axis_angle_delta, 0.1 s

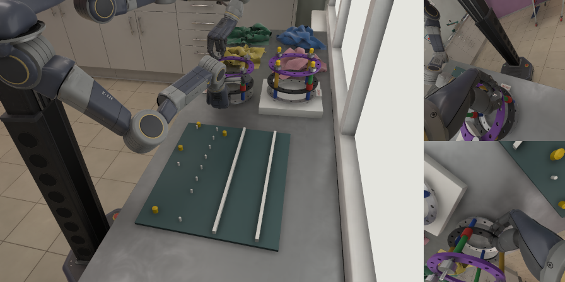R 496 211 52, 12 95 -30, -3 -30 -95, 0, tips 15 39 123, 24 54 126, 6 53 126, -10 43 56, -22 42 51. L 459 359 139, 1 0 -100, 74 67 0, 19, tips 16 -29 125, 24 -62 126, 6 -63 126, -10 -42 58, -22 -41 53. Base. Camera 548 -822 641, -9 78 -62, 100 8 -4

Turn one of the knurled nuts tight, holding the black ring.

right position: 0.0 0.0 0.0; rotation: -0.61 0.68 0.41 0.3; thumb: 0.2 2.6 -1.1; index: -0.2 -0.9 -0.4; middle: -0.2 -2.5 -1.9; ring: 0.0 -0.1 0.0; little: 0.0 0.0 0.0
left position: 0.0 0.0 0.0; rotation: -0.04 0.07 1.00 1.0; gripper: 2.0; thumb: 0.0 0.2 0.0; index: 0.0 -0.1 0.0; middle: 0.0 -0.2 0.0; ring: 0.0 0.0 0.0; little: 0.0 0.0 0.0
base: 0.0 0.0 0.0
